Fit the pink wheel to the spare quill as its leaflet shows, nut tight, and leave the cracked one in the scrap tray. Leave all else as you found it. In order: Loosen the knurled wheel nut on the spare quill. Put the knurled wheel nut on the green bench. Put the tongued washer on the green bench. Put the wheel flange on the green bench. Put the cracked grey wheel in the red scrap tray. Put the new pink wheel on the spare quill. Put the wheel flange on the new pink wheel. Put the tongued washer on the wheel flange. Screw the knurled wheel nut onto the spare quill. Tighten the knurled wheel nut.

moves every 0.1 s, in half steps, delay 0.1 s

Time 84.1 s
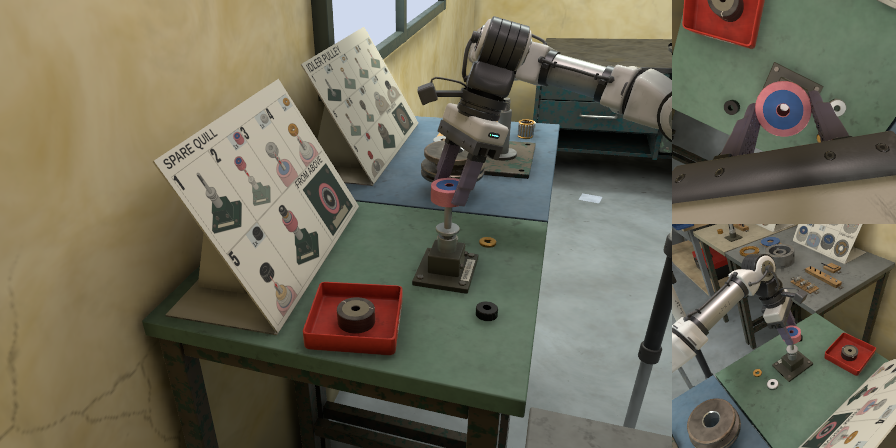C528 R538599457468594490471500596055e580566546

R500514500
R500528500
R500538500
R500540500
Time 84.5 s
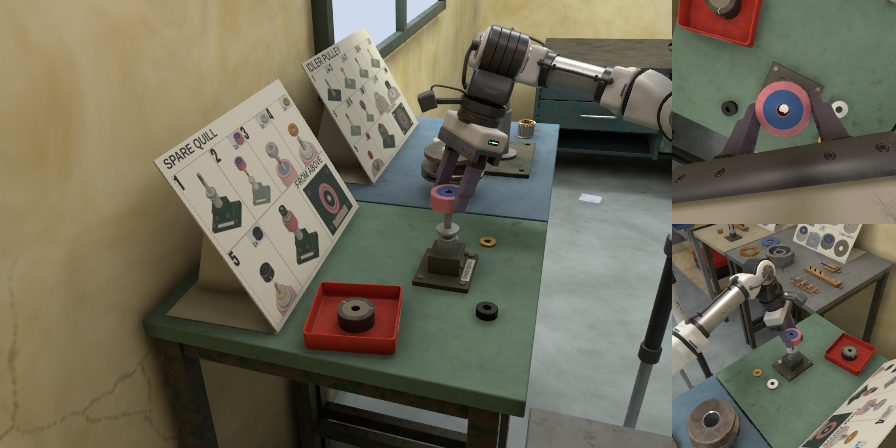C528 R537603457468594490471500596055e580569547

R502538499
R500532500e503510505
R500522500
R500516500
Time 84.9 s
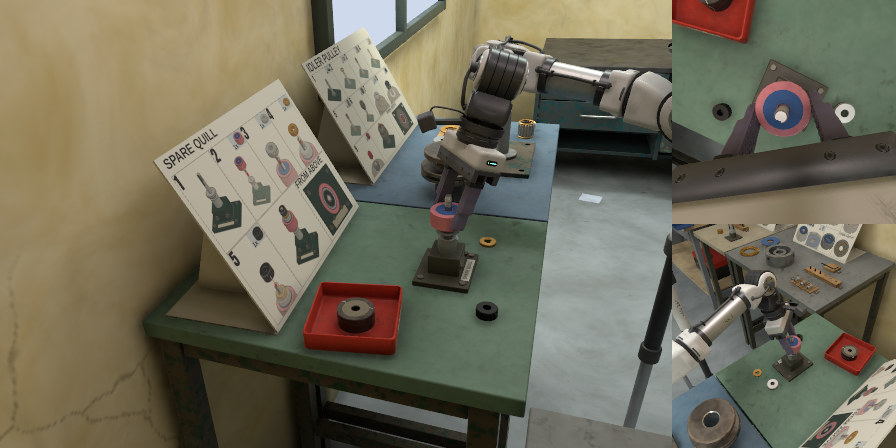C528 R537610457468594490471500596055e580572548

R502508499
R502504499500500500514
R500502500
hold
hold
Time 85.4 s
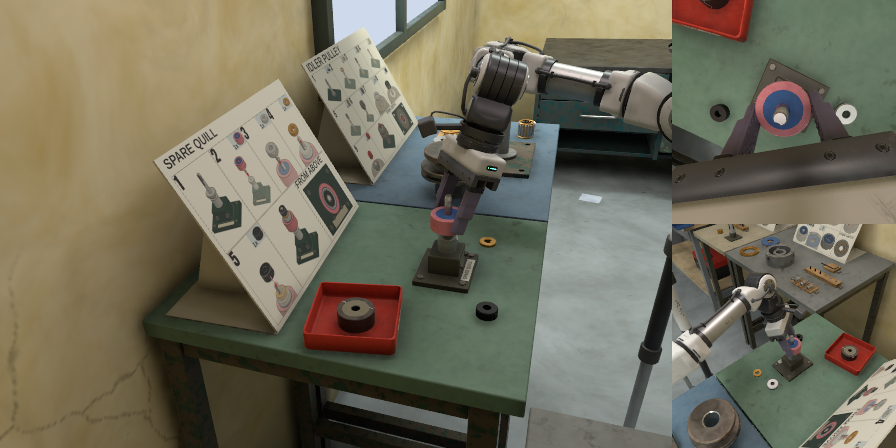C528 R538611457468594490471500596055e580573548

hold
hold
hold
hold
R500476500
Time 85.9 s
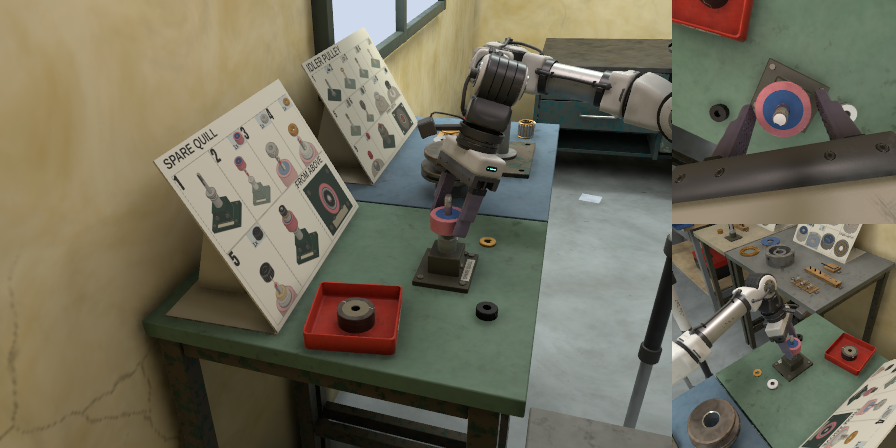C528 R538611457468594490471500596069e580573548

R500450500
R500434500498502501500
R500436500497506499500
R500450500495518498500e501468493
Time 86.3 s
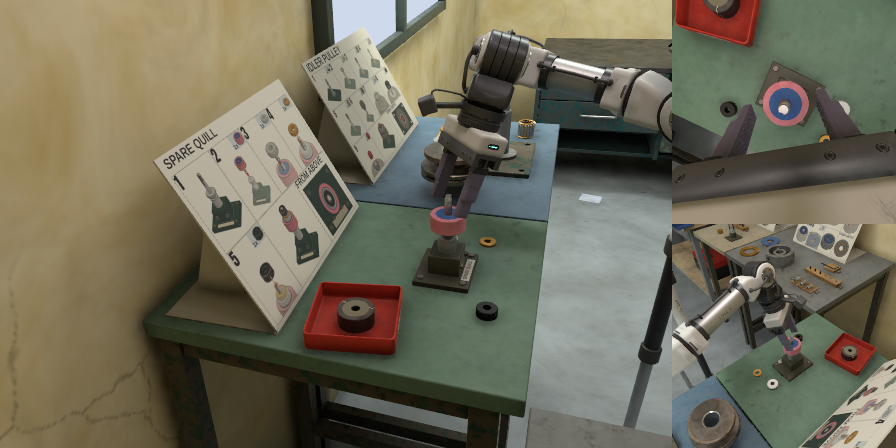C528 R538601457468594490472501596069e580569547

R500464500490530498500e503474496
R499474503487536497500e504482500
R499480507487536496500
R501484511489536496500
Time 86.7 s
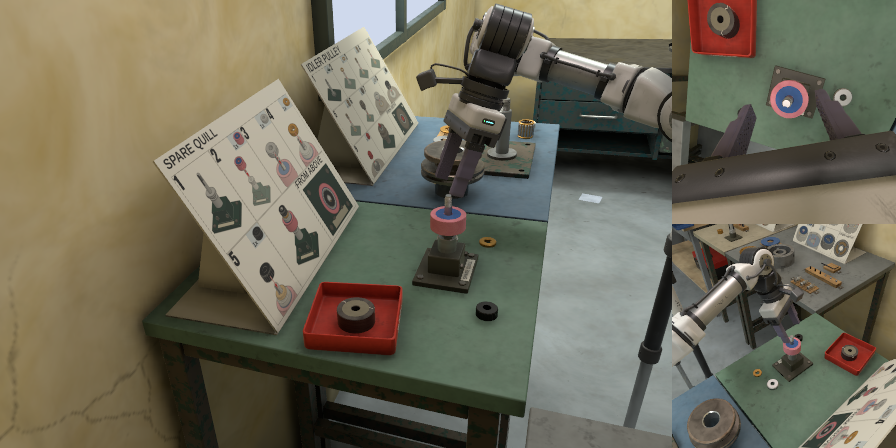C528 R538593458468594490496509599069e581564546

R501488515489538496500
R504494521489538496500
R503498523489538496497
R504500525491538496500e514494515
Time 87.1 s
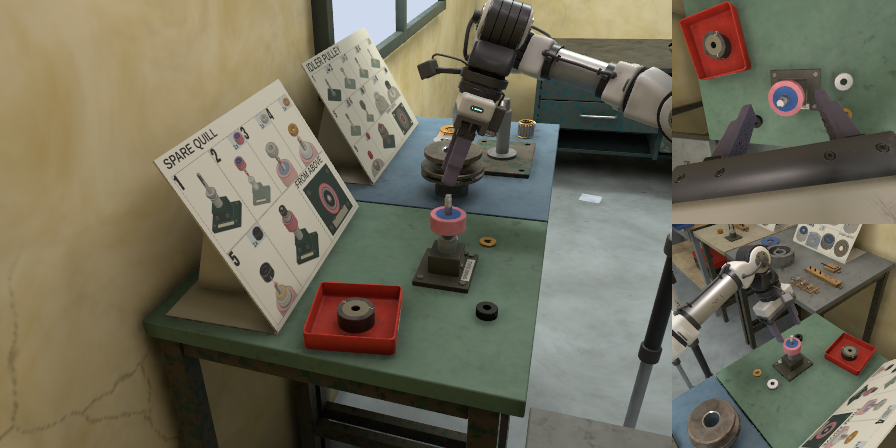C528 R538592462467594491523517596069e583563549

R502502526491538496500e515496517
R502506526489536496500e517496516
R504508525489536496500e515504517
R503508523491538496500e513504516
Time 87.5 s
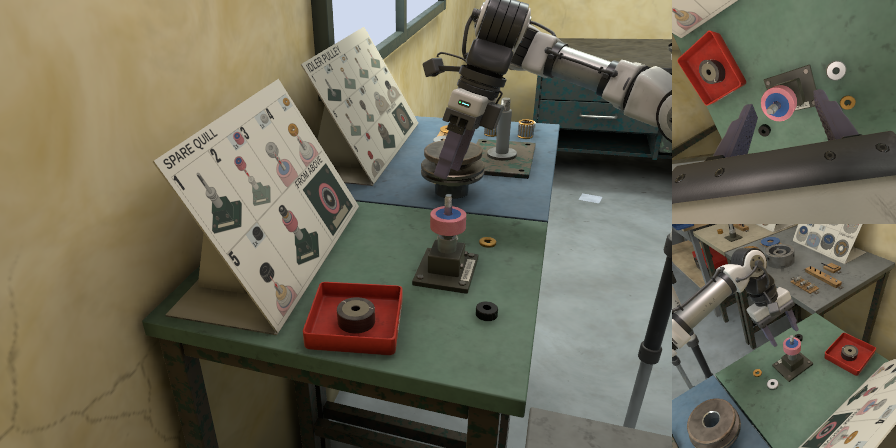C528 R539593467468594493548523585066e586563552

R503508523491538496500e510504511
R502508521490538498500e513500513
R504510521490538498497
R504510521491536496500
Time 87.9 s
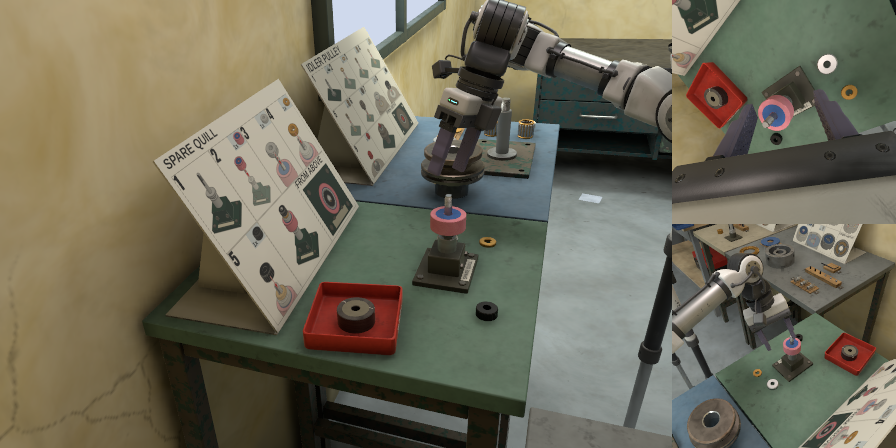C528 R539594471468595495570527566066e589563555

R503512519491536496500
R502512517489538496500
R502512517489538496500
R502514517489538496500e512500510
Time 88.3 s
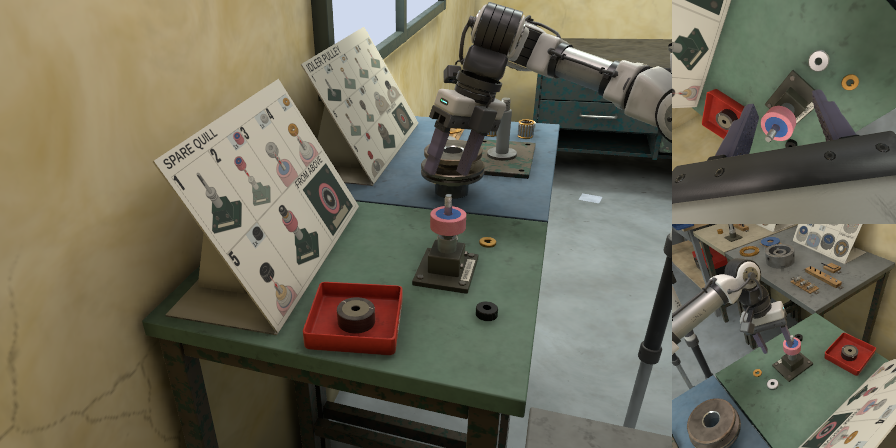C528 R540597475470595497586529543063e590565557

R502516517491538496500
R504520516489536496497
R504524516489536496497
R501528515490538498497
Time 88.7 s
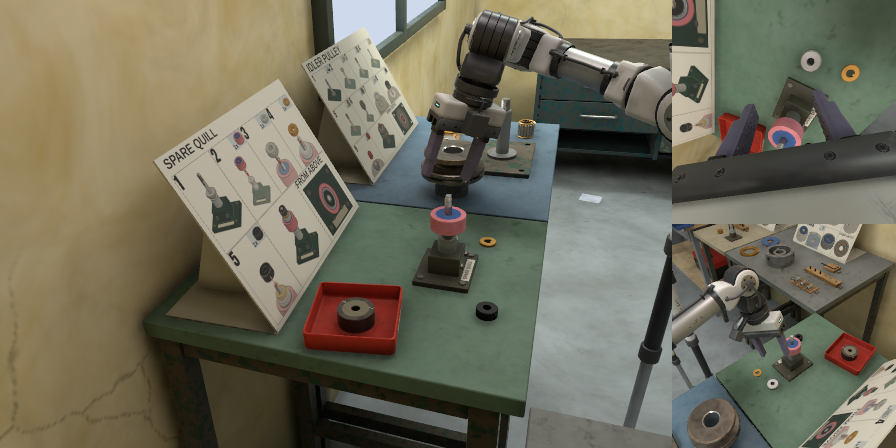C528 R541601479471596497595529516063e593567560

R500528513490538498500
R502530513488536499500e513512512
R503532510488536499500
R501534506490538498500
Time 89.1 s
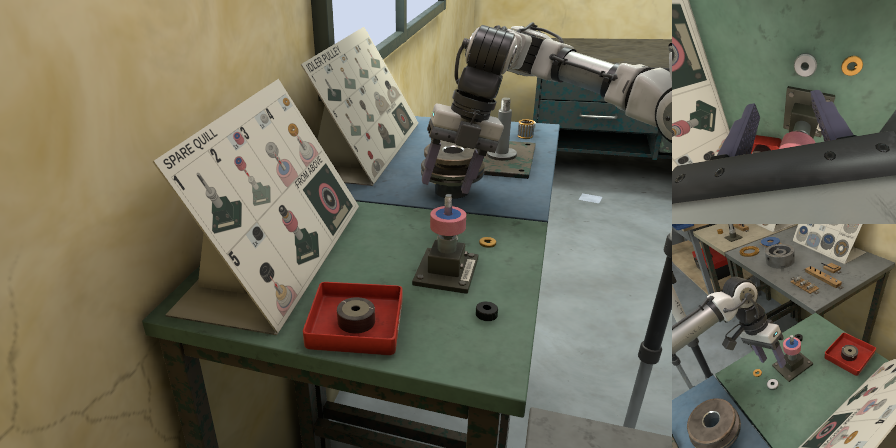C528 R541607481471596497595528487060e595570562

R500538504489536496500
R504544503491530491500
R505550502496524484500
R507558501500514473500
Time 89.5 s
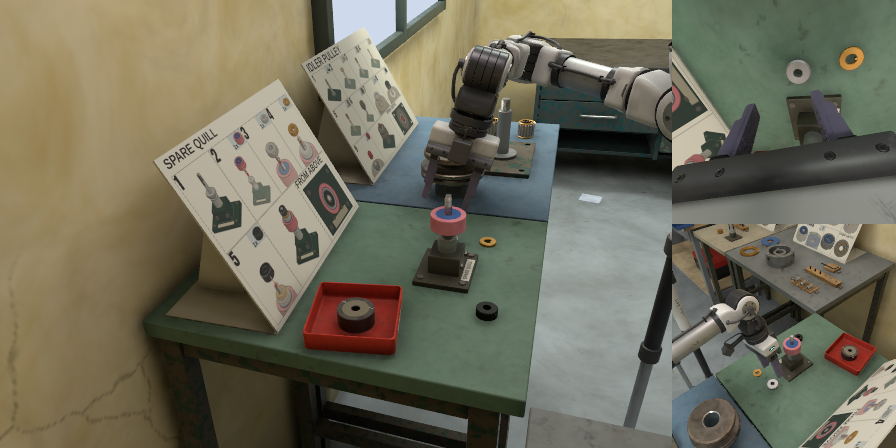C528 R541616482477597498591521465060e594574562

R507562501502504468500e478520484
R507554501502500470500
R507538501503500476500
R504520500
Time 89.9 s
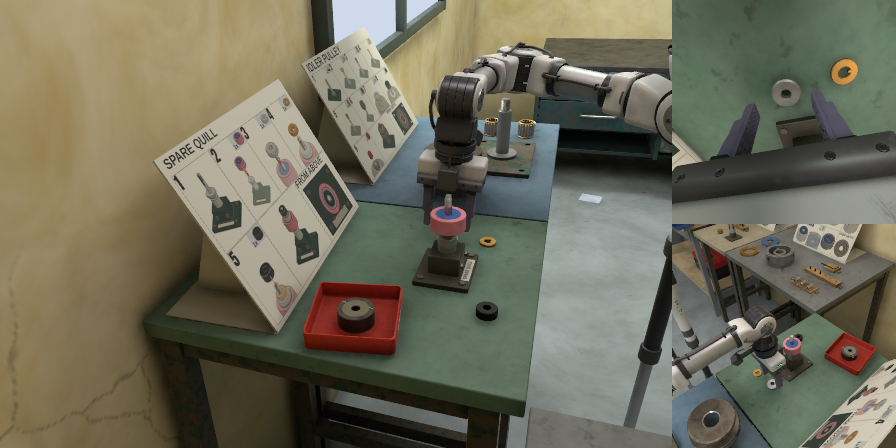C528 R543627482496600500593503463060e591578560

hold
R500502500
hold
R500502500500500500494
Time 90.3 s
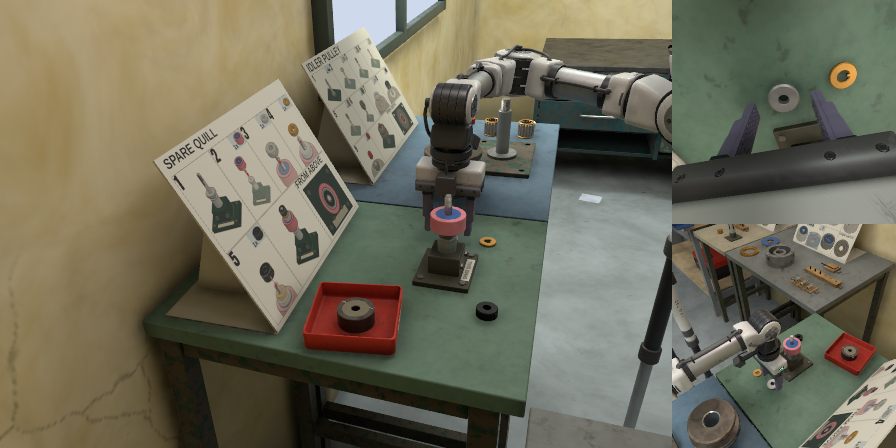C528 R543629482500600500593500463060e589579558

R500512500
R500522500499500498492
R500524500
R500518500
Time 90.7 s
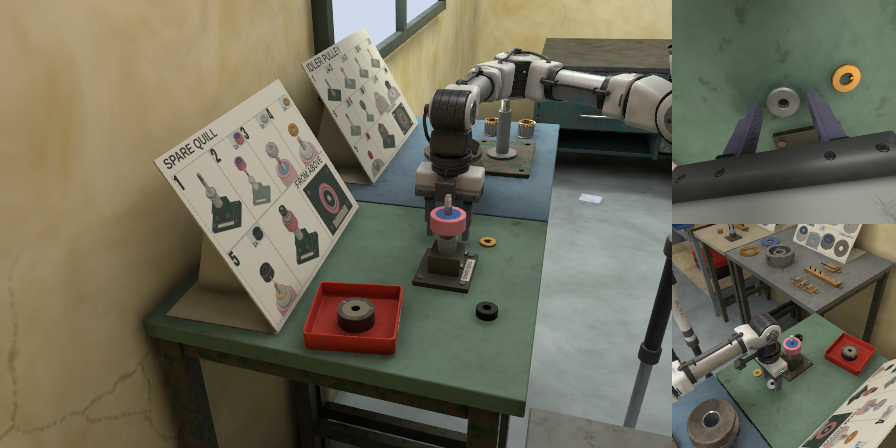C528 R543632482500600500593500463052e589581559

R500510500
hold
hold
hold
R500500500501500502460
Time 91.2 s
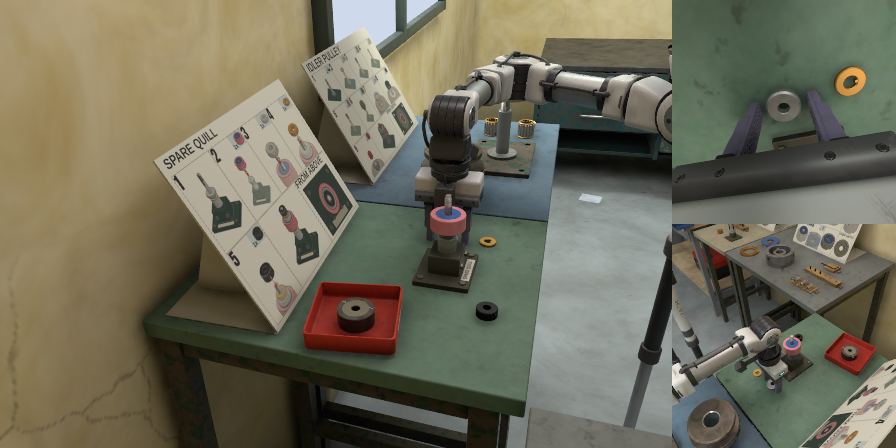C528 R543633482500600500593500463052e589582559

R500500500500500500460
R500500500500500500460
R500500500500500500460
R500500500500500500490
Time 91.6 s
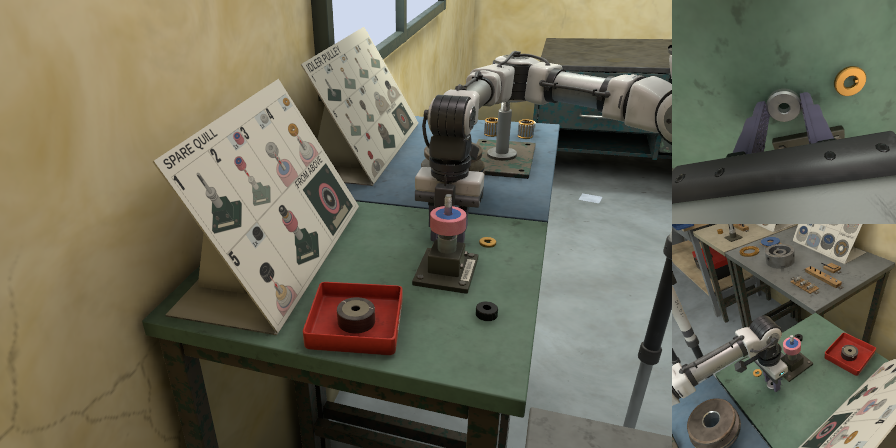C528 R543633482500600500593500463037e589582559

R500500500500500500490
R500500500500500500490
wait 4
R500476500
R500448500e499470498
R500420500e497456495
R499402498e499444494
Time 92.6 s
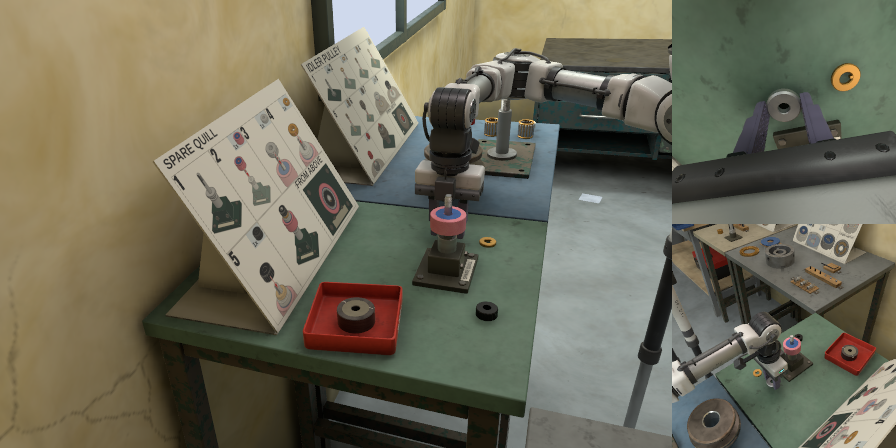C528 R543626482500600500593500463037e589577558

R498394496e502424490
R497394490e503410483
R495400473e491420469
R491412451e475442455
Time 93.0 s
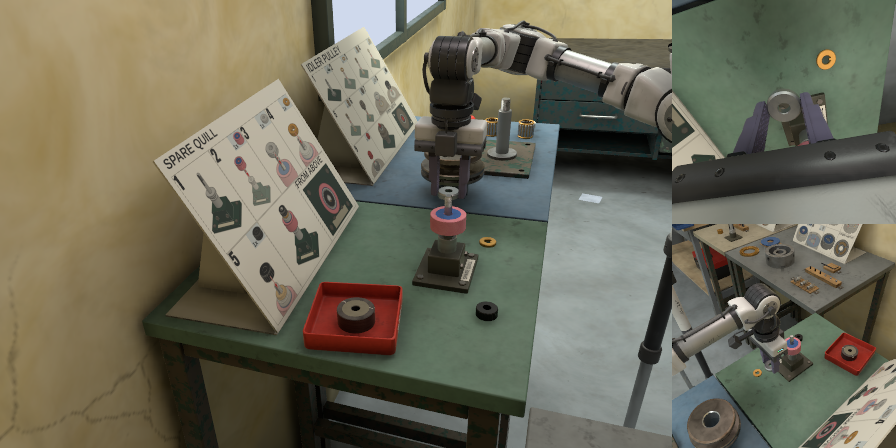C528 R543605481500600500593500463037e589561554

R484436425e459456438
R483460410e452468428
R485484413e455482433
R487500430e464494447
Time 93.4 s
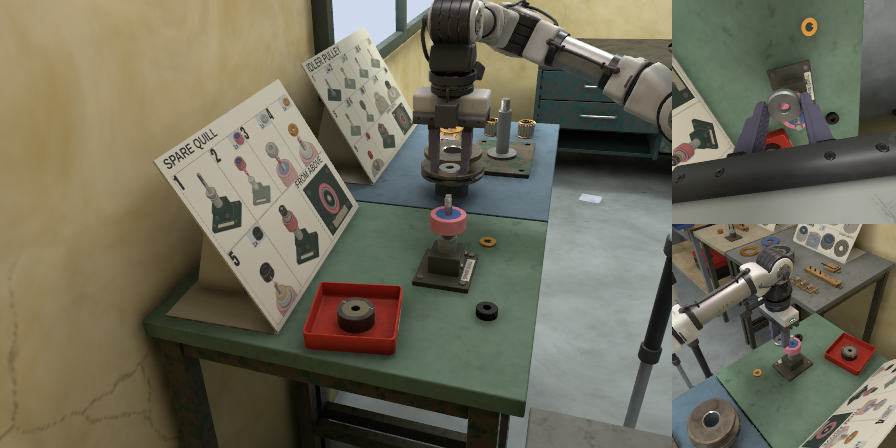C528 R540593465500600500593500463037e580553540

R491516460e478504471
R495524482e490510489
R500524496
R502518499
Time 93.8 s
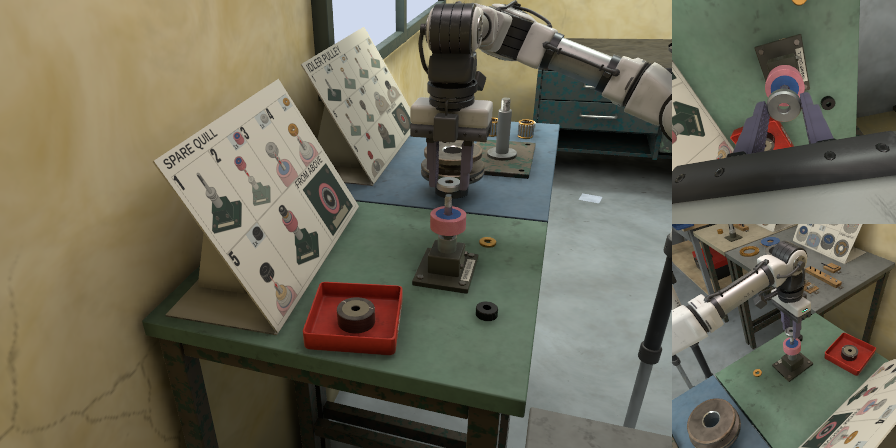C528 R538596457500600500593500463037e577555536

R500516500
R500514500
R500510500
hold
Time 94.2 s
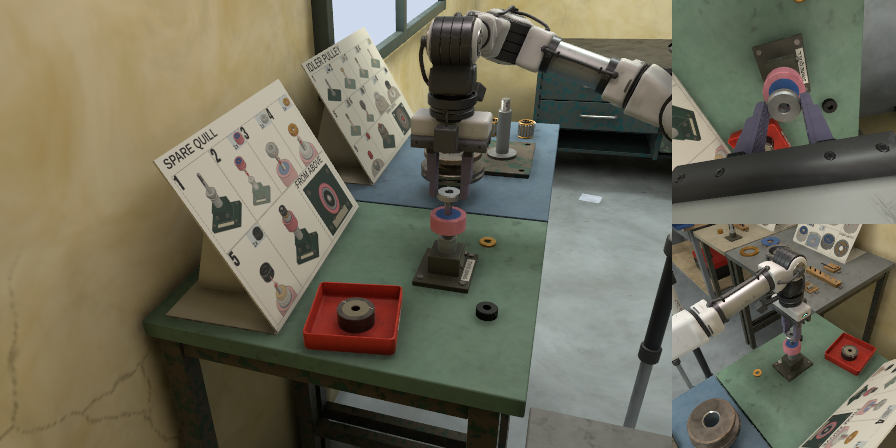C528 R538599457500600500593500463037e576556537

hold
hold
R500516500
R500534500
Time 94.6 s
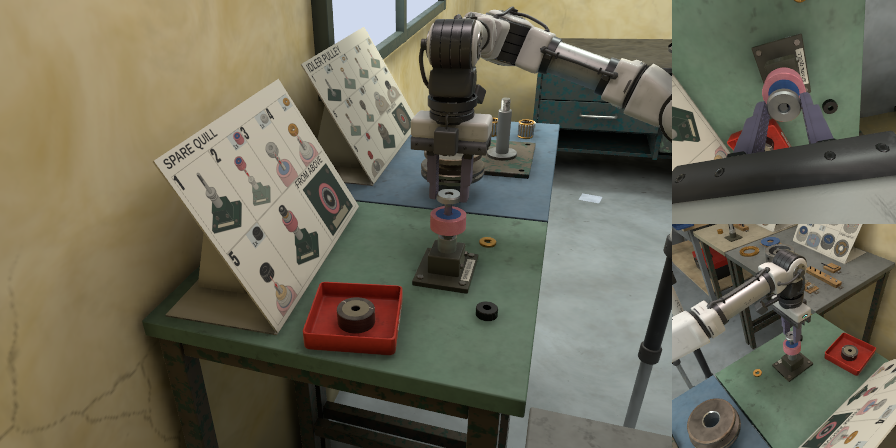C528 R538601457500600500593500463037e576557537

R500536500
R500524500
hold
R500502500500500500512
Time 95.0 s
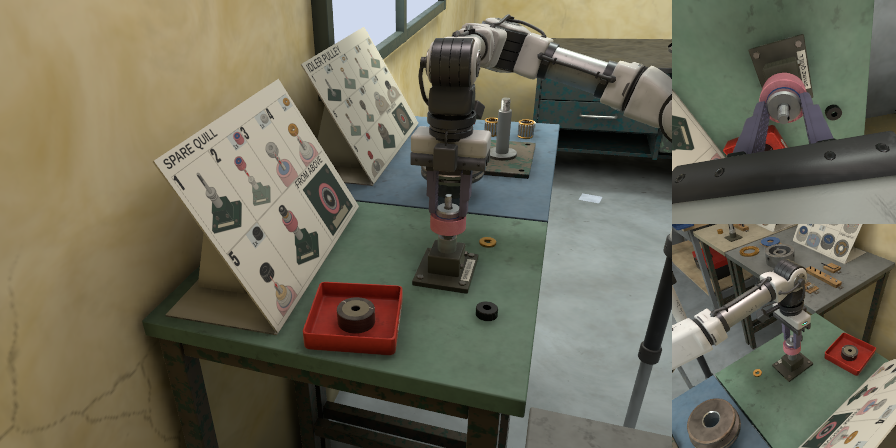C528 R538606457500600500593500463037e576560538

R500502500
hold
hold
hold
hold
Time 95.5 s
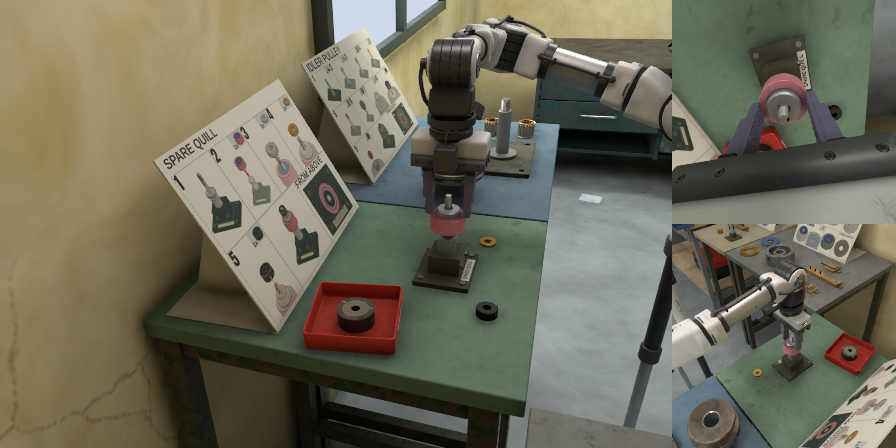C528 R538606457500600500593500463049e576560538

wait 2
R500478500e504482498
R500454500499500503500e507470496
R498442501496500511500e513468504
R500446504494500519500
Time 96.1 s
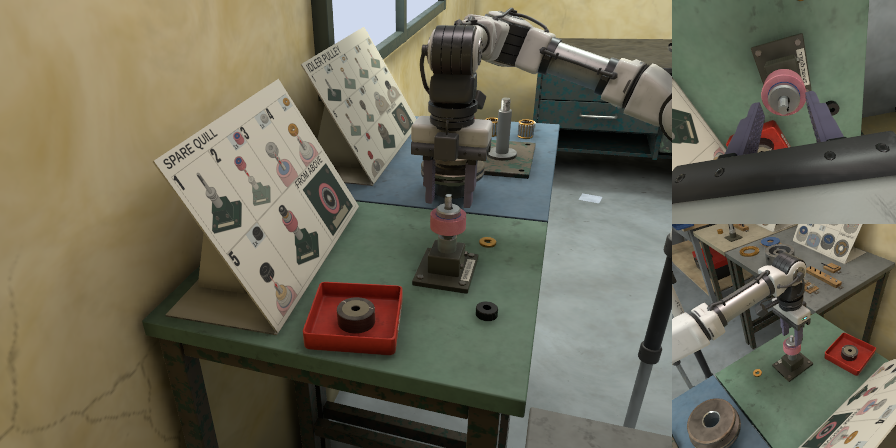C528 R538599457497600499593502463049e577556538

R517458520494500523500
R538474539497500524503
R554494558497500521500
R562514565499500516504e569512579
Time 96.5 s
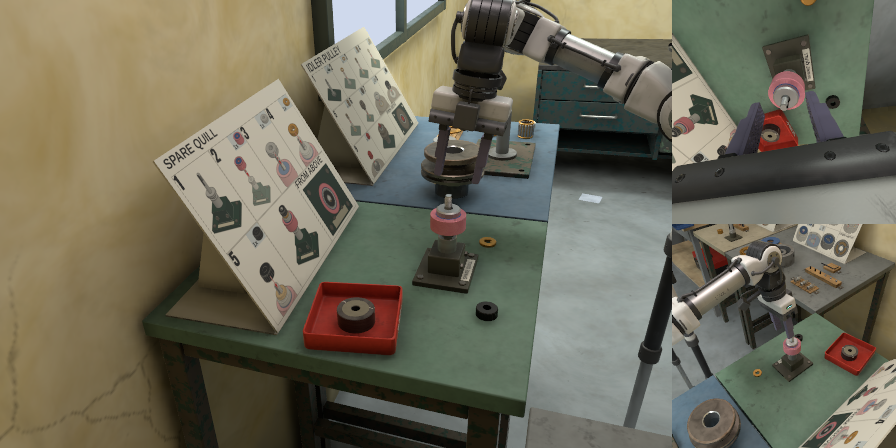C528 R545593464480598496591517463051e587554549

R561538563500500513500e570522576
R556556557500500513500e566534568
R544576543e549544552
R530590528501500497500e525546532
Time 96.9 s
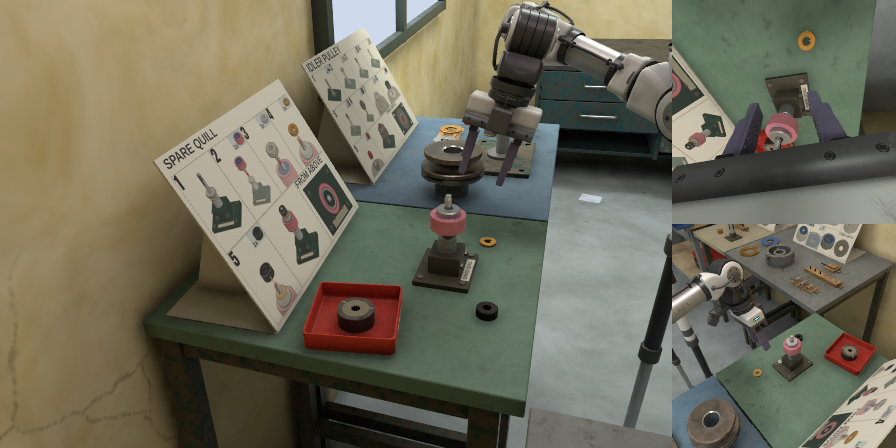C528 R556604476471596496589525463053e600560563

R516590514503500487500e501540511
R510580506503500479500e486536498
R508568503503500471500e476526488
R510560502506500468500e469524484
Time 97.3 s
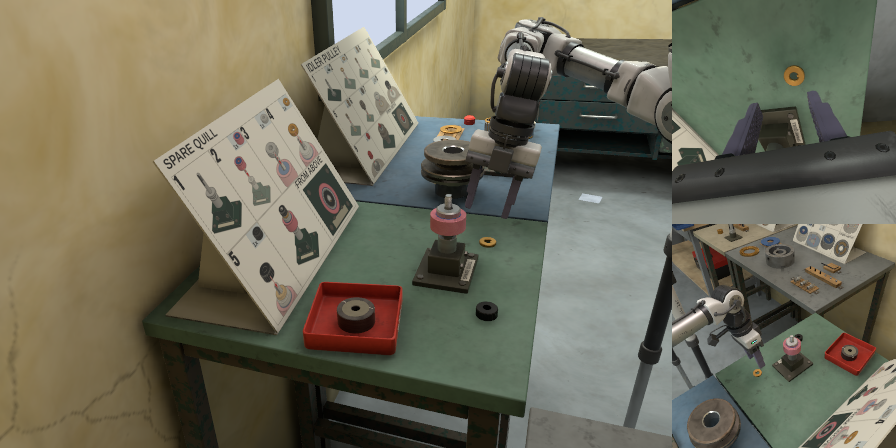C528 R559621478484599497592514463053e598568564

R507548501506500472500e472520485
R504534500503500480500
R503518501501500488500
hold
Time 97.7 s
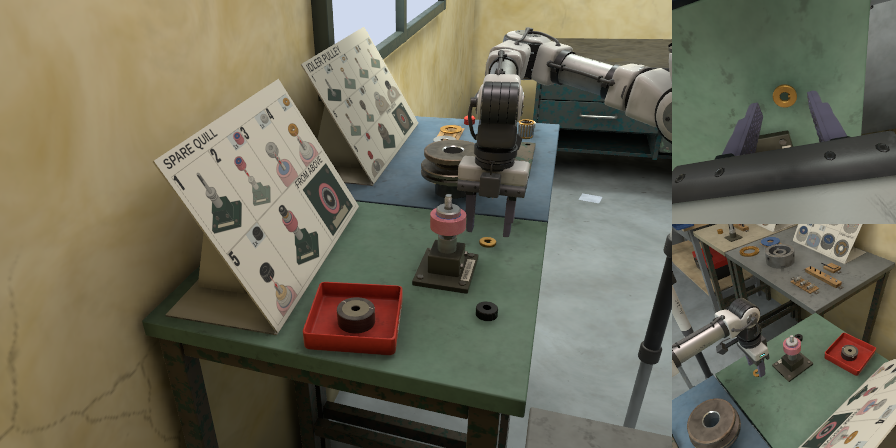C528 R560629478500600500593500463053e594571562

hold
hold
R500512500500500500493
R500524500500500500491
R500526500
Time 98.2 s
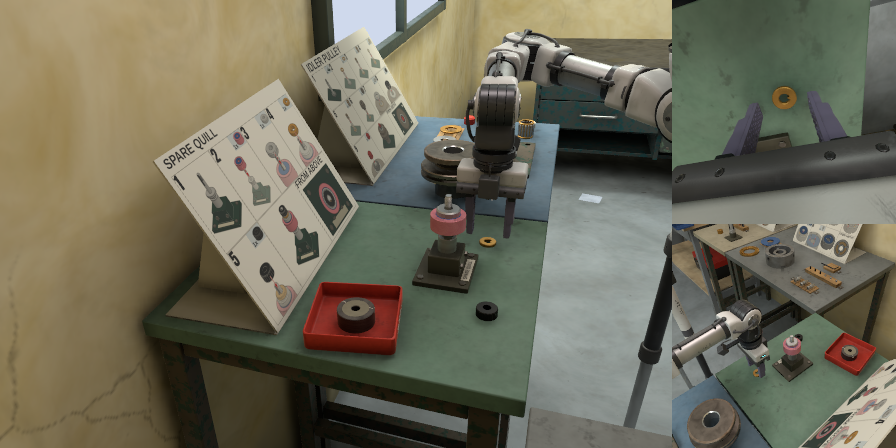C528 R560630478500600500593500463053e594573562

R500518500
R500510500
hold
hold
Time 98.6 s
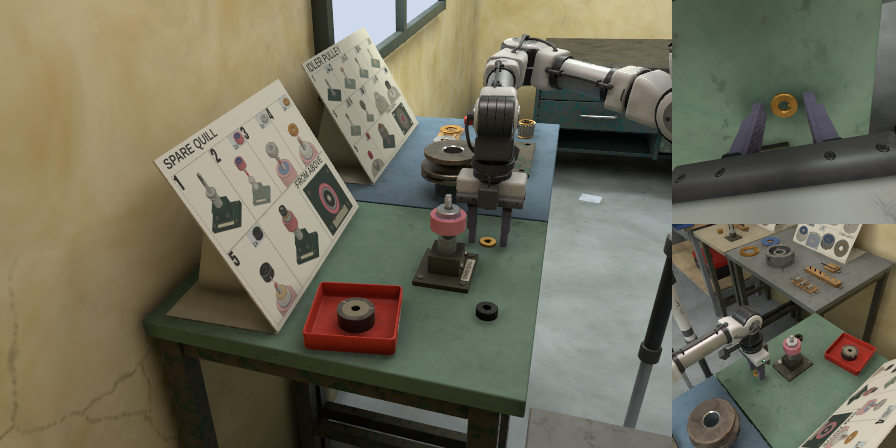C528 R560634478500600500593500463044e594574562

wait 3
R500500500500500500460
R500500500500500500460
R500500500500500500460
hold
R500500500500500500460
hold
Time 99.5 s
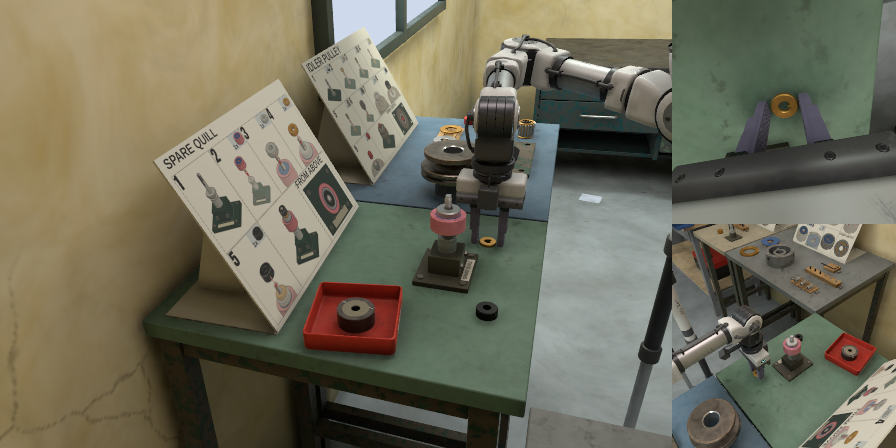C528 R560634478500600500593500463029e594574562

hold
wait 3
R500476500
R500448500
R500420500e504454496
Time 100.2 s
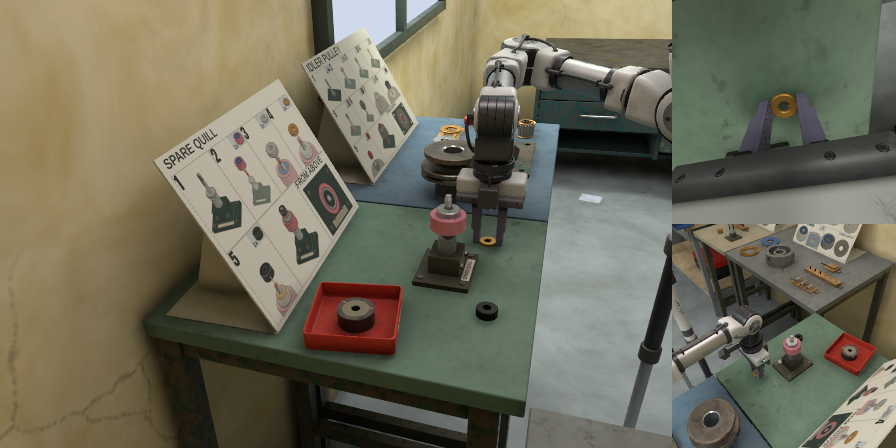C528 R560630478500600500593500463029e594572562

R499402498
R496394497
R492396493e498448483
R478402480
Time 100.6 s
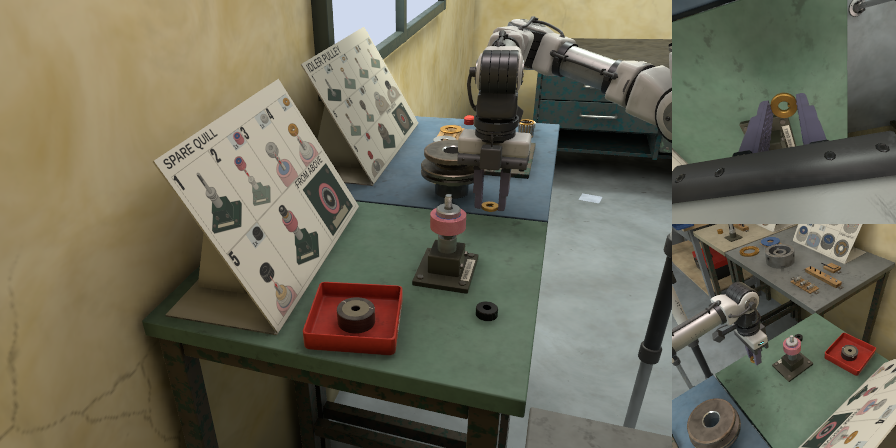C528 R560613478500600500593500463029e594564560

R463412463501502502500
R446436447
R433460435500502500500e446468429
R430482432500502500500
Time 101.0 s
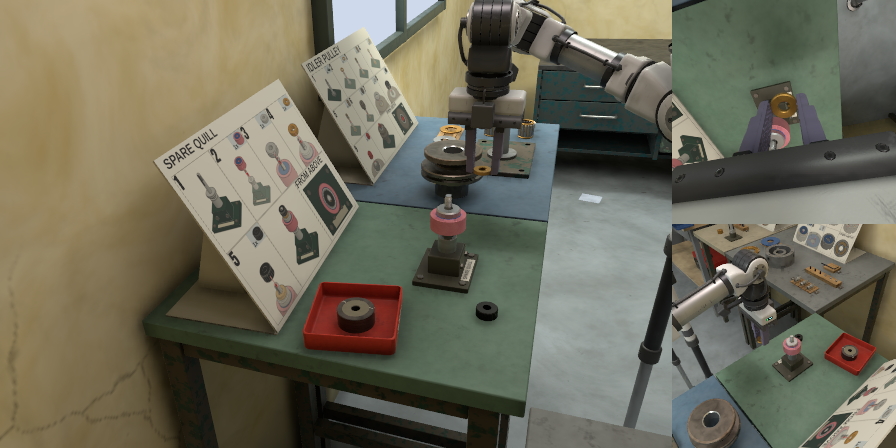C528 R551594469500600500593500463029e585553547

R435496439501504502500
R453512456
R472520476
R488524490
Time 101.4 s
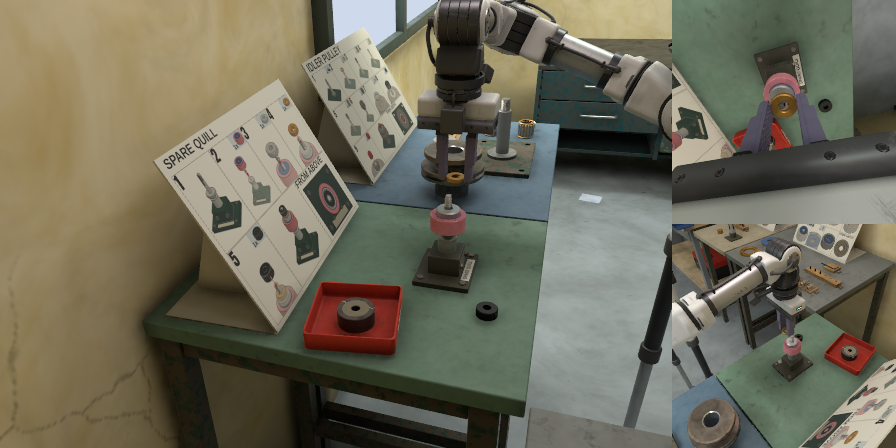C528 R540594458500600501592500461029e578553537

R496524497498500501500
R500522500
R500514500
R499508498
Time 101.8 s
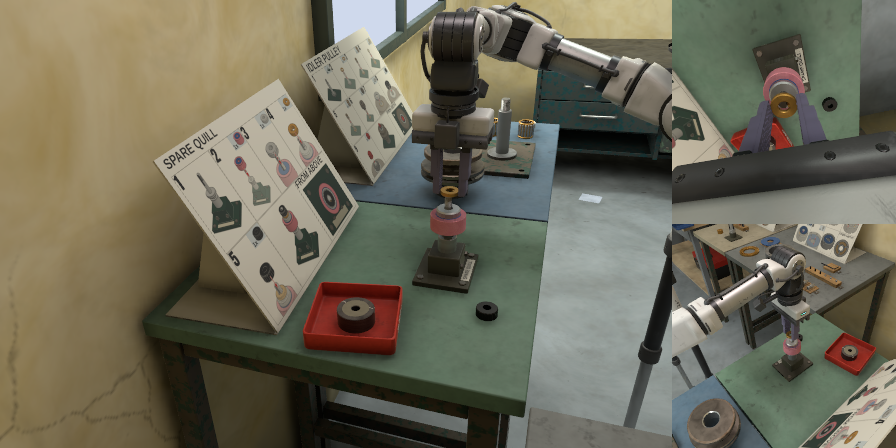C528 R539598457500600500592500461029e577555537

hold
R498504496
R498506496
R499506498
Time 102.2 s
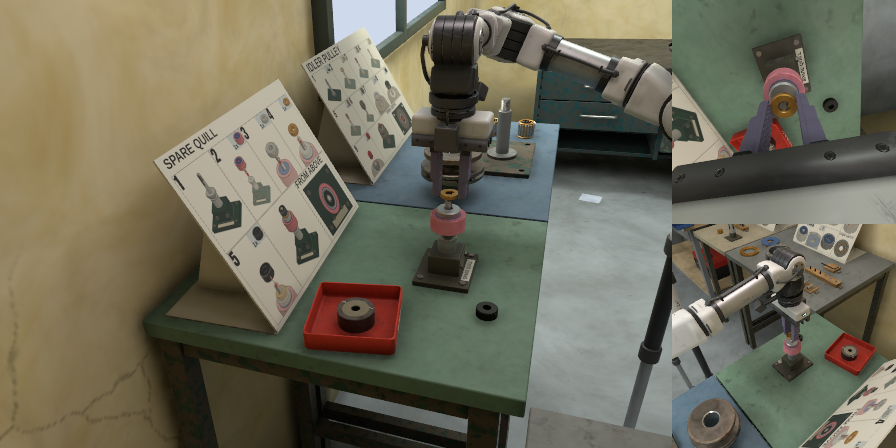C528 R538599457500600500592500461029e577555537

R502504499e503494501
hold
hold
hold
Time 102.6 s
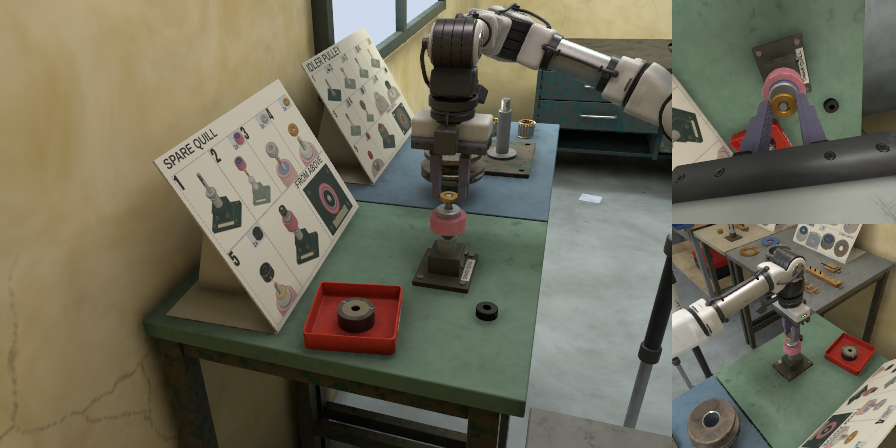C528 R538599457499600500592500461029e577555537

R500512500
R500522500
R498522501
R498514501
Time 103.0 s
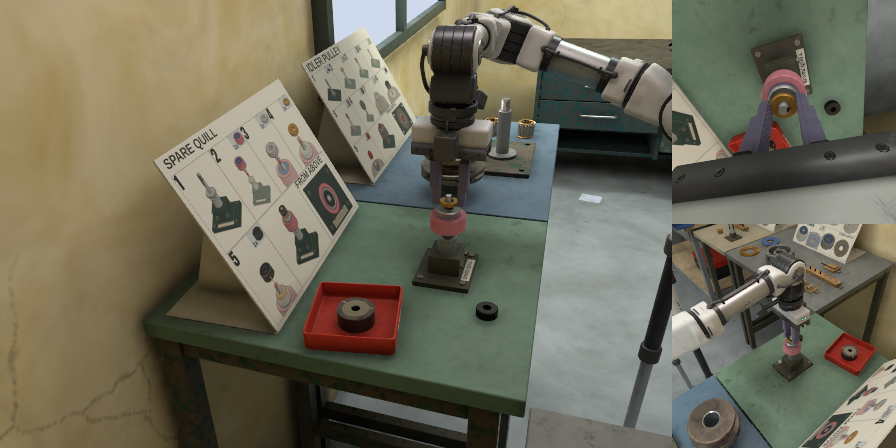C528 R538603457500600500592500461029e577556537

R500508500
R500504500500500500513
hold
R500502500
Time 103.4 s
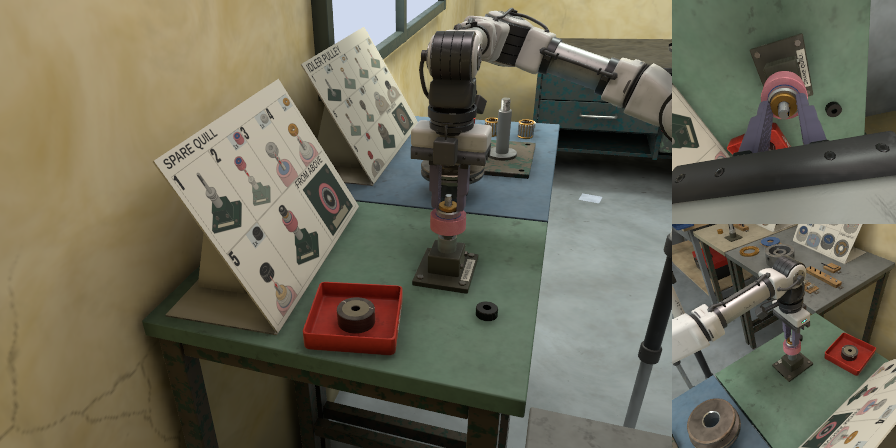C528 R538604457500600500592500461029e576557538

hold
hold
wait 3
R500476500499500503500
R499454498499500507500
